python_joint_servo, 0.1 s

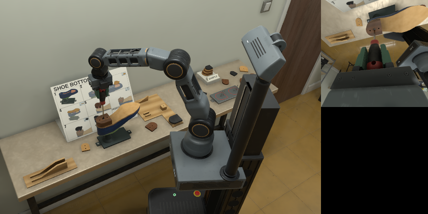R joints 20 22 83 1 76 47, 511 -161 332, -1 2 -100, -92 -40 1, 32. Torso joints 529. Base. Camera 423 999 1293, -12 -74 -67, -99 10 7
arm.servo_j([0.348, 0.376, 1.455, 0.011, 1.329, 0.813])
arm.gripper.move(0.032)
torso.move(0.529)
base.move(0.000, 0.000, 0.000)

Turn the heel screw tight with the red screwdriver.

arm.servo_j([0.351, 0.366, 1.481, 0.011, 1.301, 1.350])
arm.gripper.move(0.000)
